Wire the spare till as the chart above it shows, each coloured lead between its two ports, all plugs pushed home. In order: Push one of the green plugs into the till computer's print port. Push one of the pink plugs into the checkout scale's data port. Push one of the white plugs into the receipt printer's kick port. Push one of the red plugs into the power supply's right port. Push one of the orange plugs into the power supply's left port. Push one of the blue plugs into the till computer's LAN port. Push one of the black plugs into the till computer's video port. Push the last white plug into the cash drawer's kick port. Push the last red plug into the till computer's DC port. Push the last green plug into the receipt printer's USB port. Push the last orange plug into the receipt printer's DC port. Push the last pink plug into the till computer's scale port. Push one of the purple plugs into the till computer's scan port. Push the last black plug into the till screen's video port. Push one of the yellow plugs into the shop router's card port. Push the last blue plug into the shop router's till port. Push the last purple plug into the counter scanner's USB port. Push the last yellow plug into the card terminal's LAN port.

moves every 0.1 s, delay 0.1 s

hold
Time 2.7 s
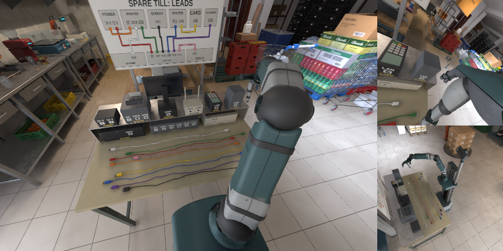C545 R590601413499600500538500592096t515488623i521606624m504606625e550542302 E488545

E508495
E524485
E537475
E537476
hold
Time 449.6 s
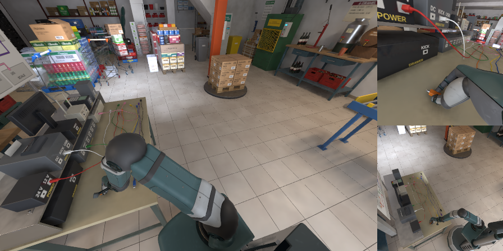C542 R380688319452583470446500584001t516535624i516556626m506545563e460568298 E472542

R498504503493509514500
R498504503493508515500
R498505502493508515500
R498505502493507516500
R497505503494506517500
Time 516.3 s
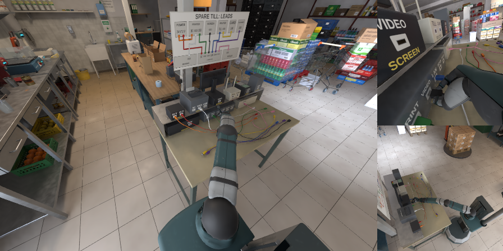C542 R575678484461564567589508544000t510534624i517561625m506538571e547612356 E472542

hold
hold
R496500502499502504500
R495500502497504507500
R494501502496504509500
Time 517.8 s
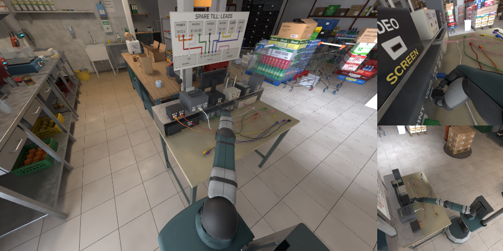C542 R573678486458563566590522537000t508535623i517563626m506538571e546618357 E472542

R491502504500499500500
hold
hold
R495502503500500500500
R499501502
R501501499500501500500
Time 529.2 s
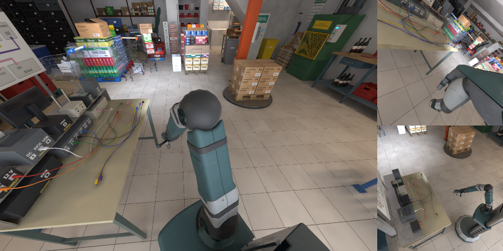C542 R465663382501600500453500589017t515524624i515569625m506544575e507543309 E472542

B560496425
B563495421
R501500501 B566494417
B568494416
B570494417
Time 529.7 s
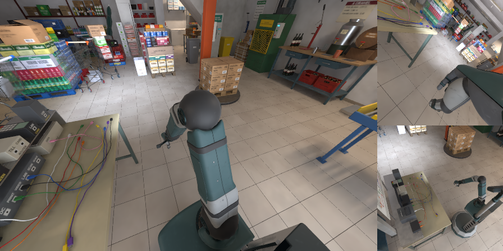C542 R465664383501600500454500589017t515524624i515569625m506544575e507543309 E472542

B570494416
B569494417
B568494419
B566494422
B563495427
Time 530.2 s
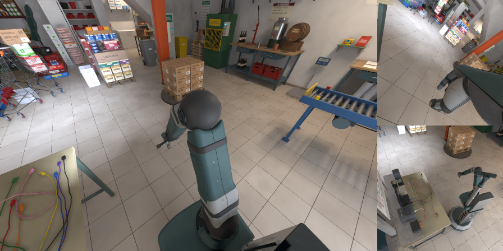C542 R465664382501600500454500589017t515524624i515569625m506544575e507543309 E472542

B558495433
R501499499 B554496437
B549496443
B543497450
B537497458
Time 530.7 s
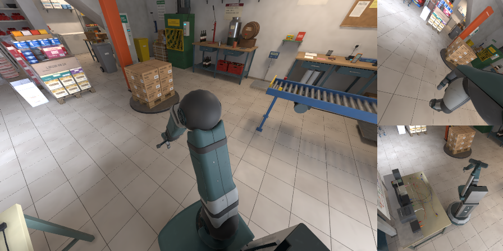C542 R465664382501600500454501589017t515524624i515569625m506544575e507543308 E472542

R500499499 B530498466
B523498475
B515498484
R500499498 B508499492
B503499499
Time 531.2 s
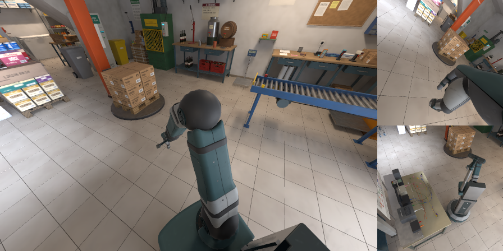C542 R465664382501600500453501589017t515524624i515569625m506544575e507543308 E472542

B503499504
B505499509
B509499515
B513499522
B516499530
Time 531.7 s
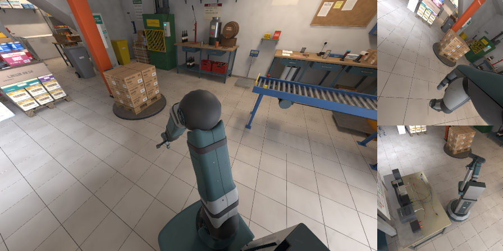C542 R465664382501600500453500588017t515524624i515569625m506544575e506543309 E472542

R499501500 B519499537
B522500544
B525500551
B528501557
B531501563
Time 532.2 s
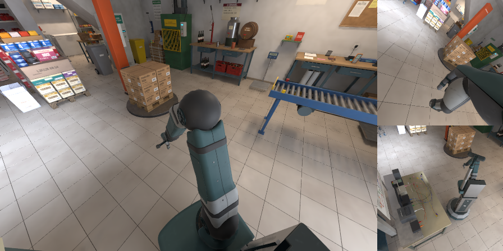C542 R464664382501600500453500588017t515524624i515569625m506544575e506543309 E472542

R499500500500499500500 B534502568
B536502572
B539503575
R500500500500500500500 B541504579
B543504581
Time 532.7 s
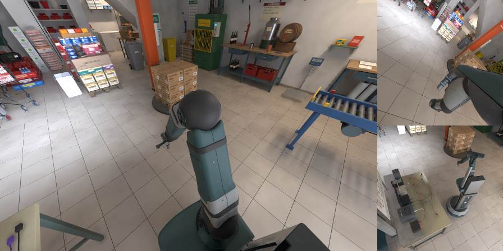C542 R464664382501600500453500588017t515524624i515569625m506544575e506543309 E472542

B544504581
B546505584
B548505587
B550506586
B550506586
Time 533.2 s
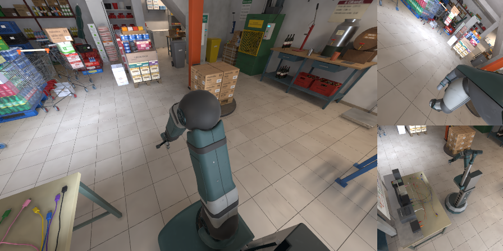C542 R464664382501600500453500588017t515524624i515569625m506544575e506543309 E472542

B551506586
B551506585
B552506585
B552506585
B553506584
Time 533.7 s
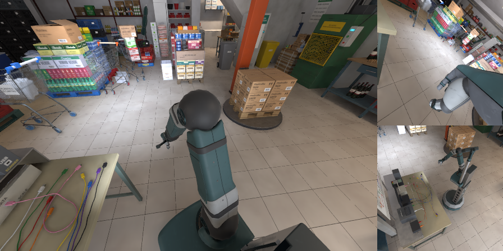C542 R464664382501600500453500588017t515524624i515569625m506544575e506543308 E472542

B552505584
B552505583
B551505584
B550505583
B549505581
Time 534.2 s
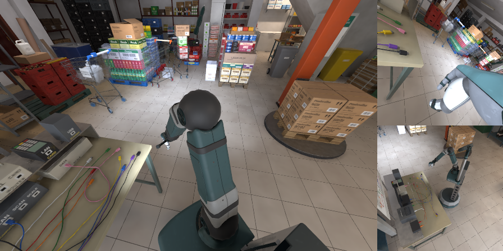C542 R464664382501600500453500588017t515524624i515569625m506544575e506543309 E472542

B548505579
B547505576
B545504572
B543504568
B541504566
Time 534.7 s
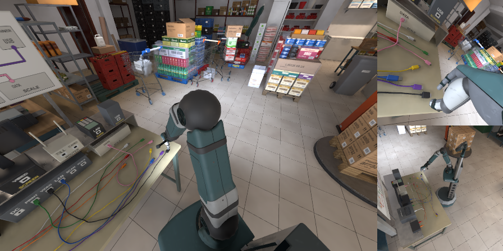C542 R464664382501600500453500588017t515524624i515569625m506544575e506543308 E472542

B539504562
B537503557
B535503552
B533502548
B530502543
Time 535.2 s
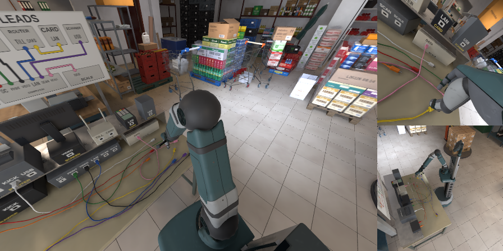C542 R464664382501600500453500588017t515524624i515569625m506544575e506543308 E472542

B527502538
B524501534
R501499500 B521501528
B518501525
B515501522
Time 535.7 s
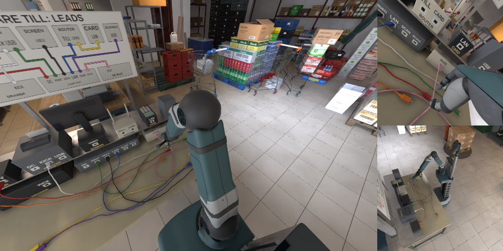C542 R465664382501600500453500588017t515524624i515569625m506544575e507543308 E472542

B512501517
R501500500 B509501513
B506501509
hold
hold
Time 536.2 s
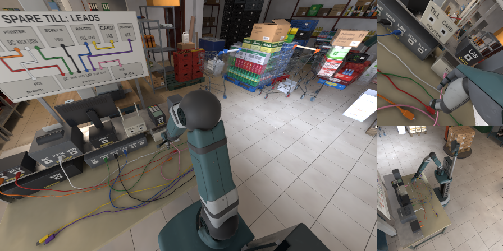C542 R465664382501600500453500588017t515524624i515569625m506544575e507543308 E472542

hold
hold
hold
hold
R500500500
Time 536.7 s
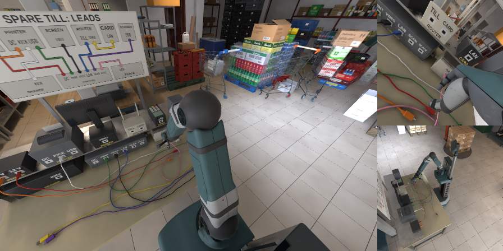C542 R465664382501600500453500588017t515524624i515569625m506544575e507543309 E472542

hold
hold
hold
R488500502500498501500 B500500500
R476500504500497501500
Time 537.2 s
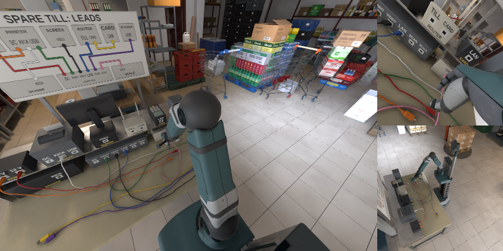C542 R464664382501600500453500588017t515524624i515569625m506544575e506543309 E472542

R473500505500497501500
R478500504500498501500
R487500502
R494500500500499500500
R498500499
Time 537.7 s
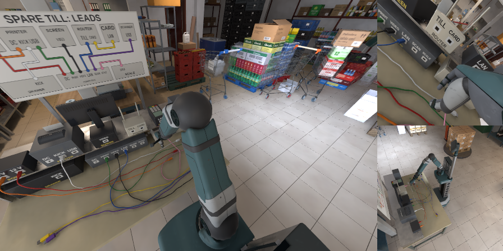C542 R454664384500600500449500586017t515524624i515569625m506544575e502545311 E472542

hold
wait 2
R498511507500498498500t500505500i500495500
R496522515500496496500
R494531522500495495500t500505500i500495500
R494534524501494495500t500504500i500495500
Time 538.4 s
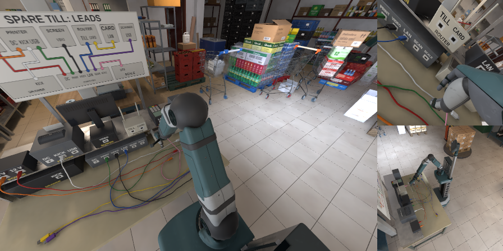C542 R453668387503600500446502584012t515528624i515566626m506543575e499548316 E472542

R496532518501495496500t500504500
R498527512500497497500t501506499i501492498m500500499
R499521506t500502500i500499500
R500517502
R500513500
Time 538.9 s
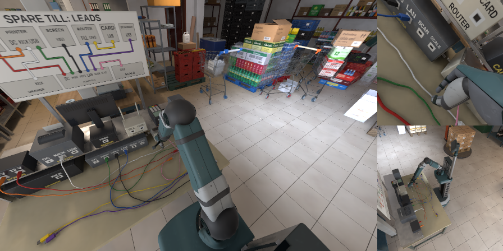C542 R451684395510600500441506580002t516534624i516558625m506544574e493560328 E472542

R500509500
R500504500
Rm500500501
Ri500502500
hold
Rt500505500i501496500
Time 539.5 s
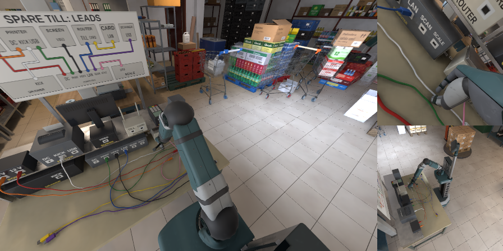C542 R451687396509600501441505580004t515533624i516560625m506544575e492562329 E472542

Ri500497501
Rt500505500i500496500
Rt500505500i501494500
Rt500504500i501493500
Rt500504500
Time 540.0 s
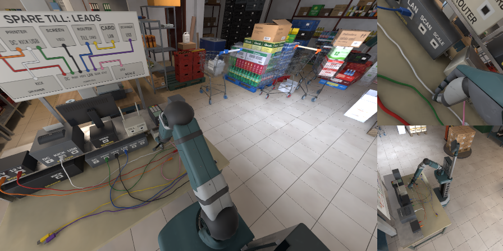C542 R451687396509600501441505580000t515539624i516556626m506544575e492562329 E472542

Rt500503499i501495498m500500499
Rt500508498i501490497m500500498
R501502499t501515495i502486495m500500497
Rt501519493i503483493m500500497
Rm500500497
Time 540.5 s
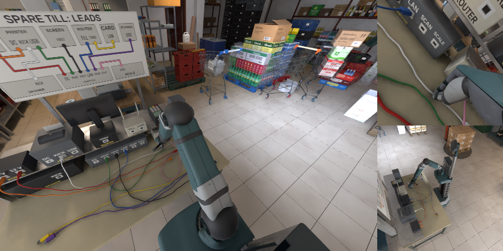C542 R451688396509600501441505580000t515541625i517550625m506544572e492562330 E472542

Rm500500497
Rm500500497
Rm500500497
Rm500500497
R499501498500499500500m500500497
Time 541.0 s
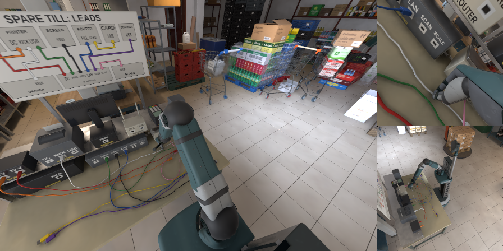C542 R451688396509600501441505580000t515541625i517550625m506544568e492562330 E472542

R496501497m500500497
R492500494500498500500m500500497
R488500491500497500500
R483500488500496500500m500501498
R479500486500495500500
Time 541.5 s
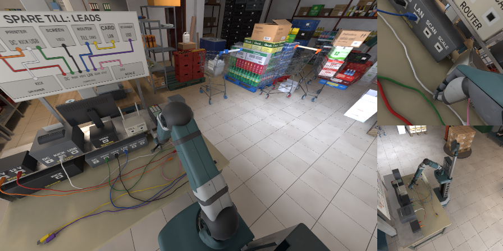C542 R447688393509600501438505578000t514541625i518550625m506544564e491562328 E472542

R475500483500494500500
R473500481500493500500
R471500481500493500500
R471501482500494500500
R471501481500494500500
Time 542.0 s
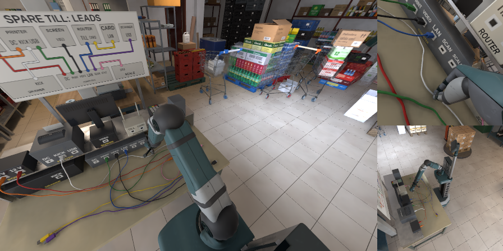C542 R434687384510600502429505570000t514541625i518550625m506545563e485562325 E472542

R471500481500494500500
R471500481500494500500
R472501482500494500500
R476500484500495500500
R481500487500496500500
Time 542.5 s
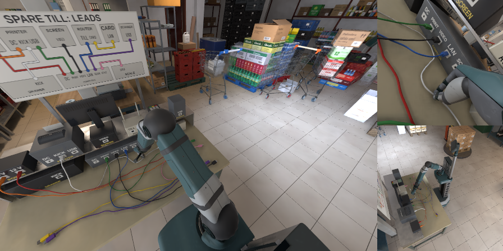C542 R419688375509600503421505562000t514541625i518550625m506545563e478564321 E472542

R488501492500497500500
hold
R499500499
hold
hold
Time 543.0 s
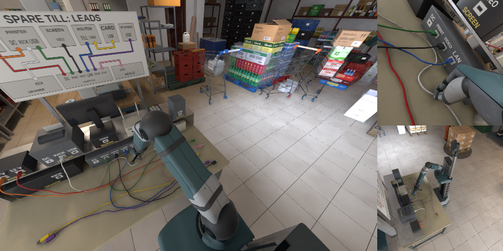C542 R416687372509600504419505559000t513542624i518550625m506545563e476564319 E472542

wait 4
R499501500
hold
hold
hold
Rt504515494i502487494m500500501
Rt503503498i500499499m500499505
Rt502488500i498515501m500499509
Rt501483500i496519500m500501508
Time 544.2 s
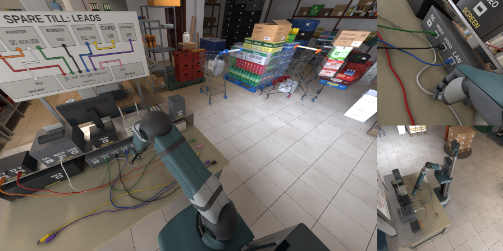C542 R415687372509600504419505559000t514542624i519550625m506544566e476564319 E472542

Rt501483500i497520500m500500506
Rt500491500i496517499m500500504
Ri497513499
Ri497509500
R500498501
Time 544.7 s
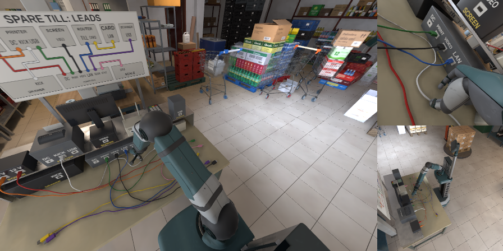C542 R415688372509600504419505559018t515525624i514573624m506544574e476564319 E472542

R500493500i499502501
R501486500i500497501
R502481501i501494501
R508478504500502500500i501493500
R517477507501503501500i501495500
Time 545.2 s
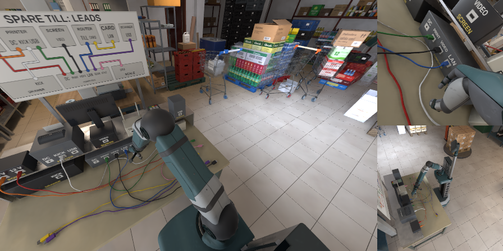C542 R416681373509600504420505559018t515525624i514573625m506544574e478561317 E472542

R529478511501505501500
R539480516501507500500
R544482519502507500500
R546483519502508500500
R544484518502508500500
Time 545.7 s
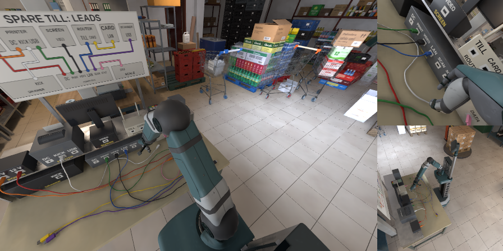C542 R434670379508600506427502568017t515525624i515569625m506544574e489552315 E472542

R539486516502506500500
R532489514502505499500
R525491511501504499500
R517494508501503500500
hold
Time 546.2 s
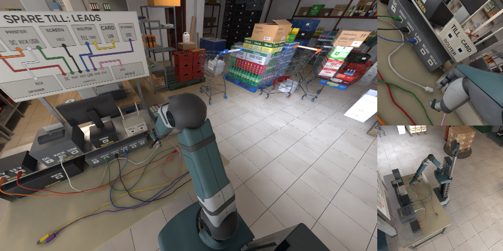C542 R450664386509599508434500575017t515525624i515569625m506544574e499547313 E472542

R503500502
hold
hold
hold
hold
R495507504503494497500
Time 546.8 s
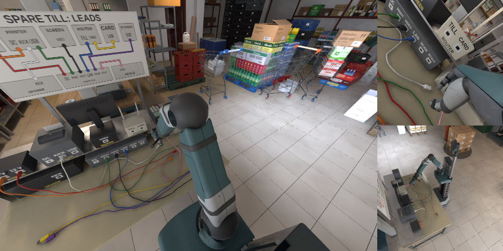C542 R451664387509599508434500576017t515525624i515569625m506544574e500546313 E472542

R490515508507488494500
R487519510509485493500
R487519510510485494500
R488519509510485494500
R488520510510486493500
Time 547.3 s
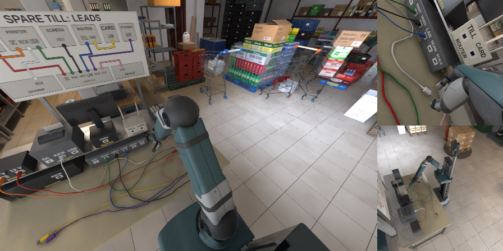C542 R446672392516596524419498559017t515525624i515569625m506544574e495552318 E472542

R489522511509487494500
R491524510509489495500
R494523507506493496500
R498520505503497498500
R500515503
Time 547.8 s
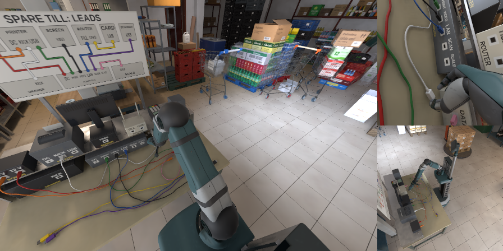C542 R442684398519590540409500542017t515525624i515569625m506544574e489561326 E472542

R501511502
R501506501
hold
hold
hold
hold
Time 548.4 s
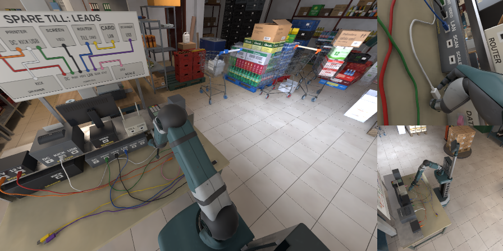C542 R443688398519589541409500542017t515525624i515569625m506544574e487564329 E472542

Rt500504500i500495500
hold
Ri500495500
Rt500504500i500495500
Ri500495500
Rt500503500i501495500
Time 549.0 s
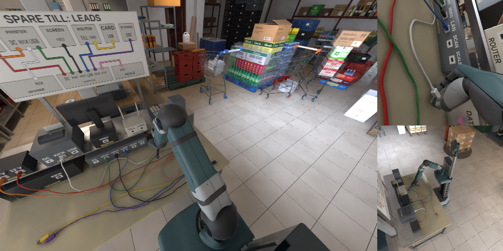C542 R443688398519589541409500542009t515530624i515563625m506544574e487564329 E472542

Rt500503500i501495500
Rt500504500i501495500
Rt500499500i500499500
Rt500504499i500495498m500500499
Rt500508497i501491496m500500497
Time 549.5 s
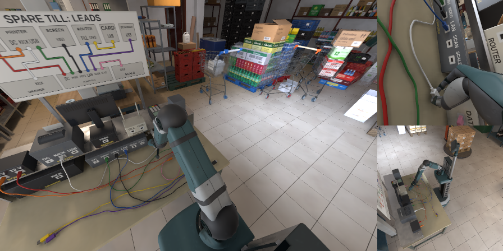C542 R443687398519589541409500542005t515531625i516559626m506544574e487564329 E472542

Rt501512496i502489496
R500500499503497499500t501510497i501492497m500500497
R501501496507493497500t501506499i501496499m500500497
R502502494511490496500t500504499i500497499m500500497
R503502494512489496500t501504499m500500497
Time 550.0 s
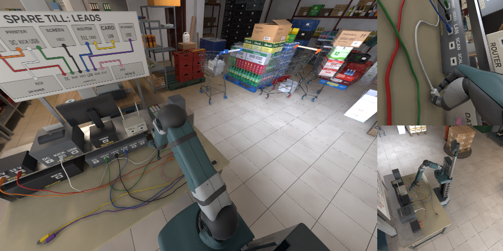C542 R443688398518586548407500536004t515532624i516558625m506544570e487564328 E472542

R503503494513490496500i501495499m500500497
R503503494513490496500t501506499i501494498m500500497
R503503494514491496500t500507498i501492497m500500497
R504503494515492497500t500508498i501491497m500500497
R504503494515493498500t501509497i502491497m500500497
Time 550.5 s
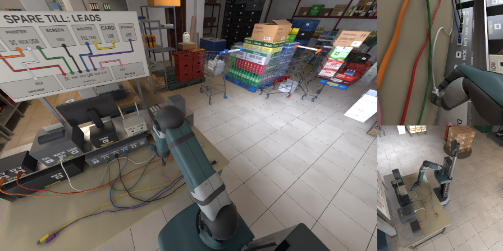C542 R444688395513570570402500519004t515533624i516558625m506544566e485566329 E472542

R504503494515493498500t501510497i502490497m500501498
R502502495512495498500
R501502498506497499500t501510497i501489496
R501501500m500500499
hold
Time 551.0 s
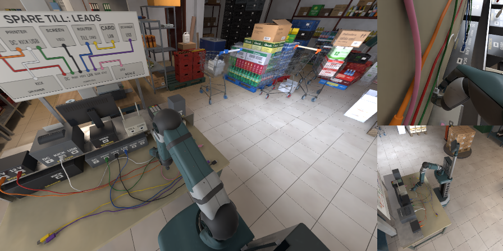C542 R445688393508555583401500510003t515533624i516558625m507545563e482571331 E472542

R500500500500500500500t501507498i501493498
Rt502510497i502490496
Ri502490497
hold
Rt501510497
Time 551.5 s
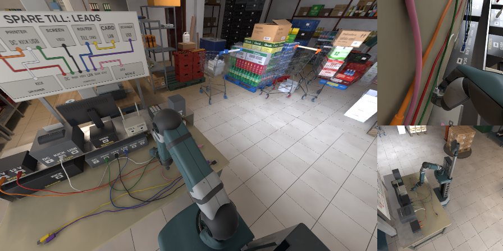C542 R445688393508555583401500510004t515533624i516558625m507545562e482571331 E472542

hold
Rt501512496i501487495
Rt501510497i501490496
Rm499498503
hold
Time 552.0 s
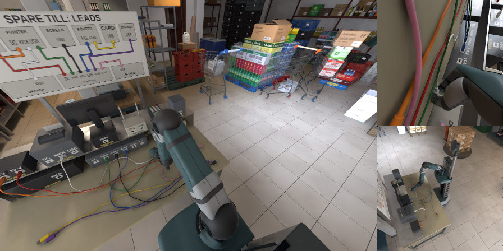C542 R445688393508555583401500510003t515533624i516558625m507545562e482571331 E472542

Rm499498503
Rm500498503
Rm500498503
Rm500498503
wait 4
R500494500
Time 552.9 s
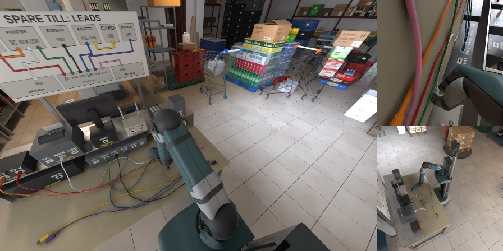C542 R445688393508555583401500510001t515533624i516558625m506540569e482571331 E472542

R500487500
R501479500
R500474499
R494468493500498500500
R488465484499496500500
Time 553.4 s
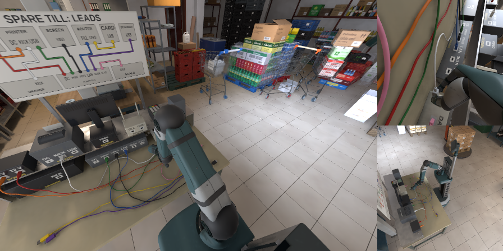C542 R445679393508555583400500510001t515533624i516558625m506540569e485564327 E472542

R481470473498494501500
R475478465497493501500
R471484461497492501500
R470488460497491501500
R470490459496491501500
